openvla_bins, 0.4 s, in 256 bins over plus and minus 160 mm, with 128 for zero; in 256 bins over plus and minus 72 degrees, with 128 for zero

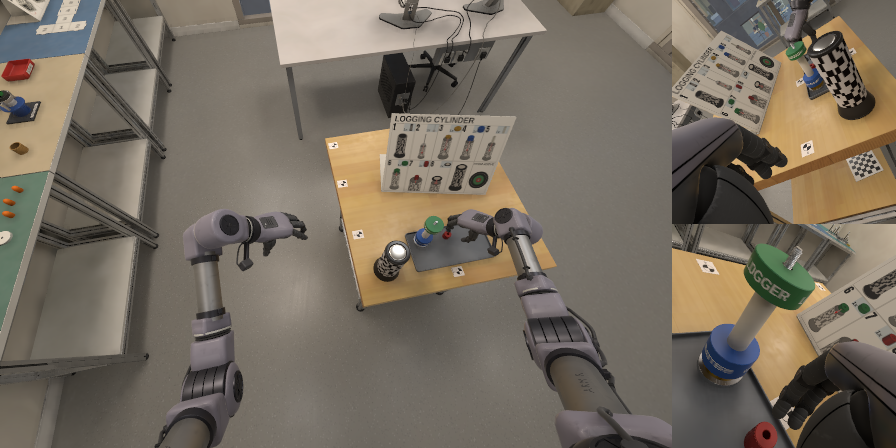R 426 35 919, -1 41 91, -69 -67 29, 41, tips 15 19 124, 23 74 125, 5 75 125, -11 40 66, -27 38 60. L -145 55 741, 0 41 91, -87 45 -20, 96, tips 15 12 123, 26 -105 124, 5 -106 125, -16 -106 122, -40 -102 103. Base. Head -11 66. Camera 1802, 0 -41 -91

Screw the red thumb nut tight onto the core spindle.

118 127 147 128 128 128 108 128 128 128 128 128 128 128 128 128 128 128 128 128 128 128 128 128 128 128 128 128 255 128 128 128 128 128 128 128 128 128 128 128 128 128 128 128 128 128 128 128 128
